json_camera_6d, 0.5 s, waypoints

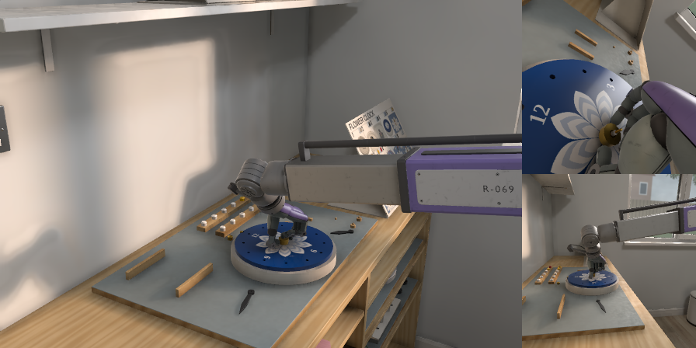R 56 169 1280, -1 94 33, 73 -22 65, 14, tips 17 25 104, 17 71 105, 6 36 86, -9 31 77, -18 32 68. Base. Camera 650, 1 -94 -34
{"arm": {"position": [0.056, 0.169, 1.280], "rotation": [-0.684, -0.248, 0.686, 0.729, -0.223, 0.647], "gripper": 0.014, "thumb": [0.017, 0.025, 0.104], "index": [0.017, 0.071, 0.105], "middle": [0.006, 0.036, 0.086], "ring": [-0.009, 0.031, 0.077], "little": [-0.018, 0.032, 0.068]}, "base": [0.000, 0.000, 0.000]}

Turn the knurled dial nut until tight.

{"arm": {"position": [0.057, 0.167, 1.283], "rotation": [-0.958, 0.092, -0.271, -0.286, -0.326, 0.901], "gripper": 0.014, "thumb": [0.017, 0.024, 0.105], "index": [0.017, 0.071, 0.105], "middle": [0.006, 0.036, 0.086], "ring": [-0.009, 0.031, 0.077], "little": [-0.018, 0.033, 0.069]}, "base": [0.000, 0.000, 0.000]}
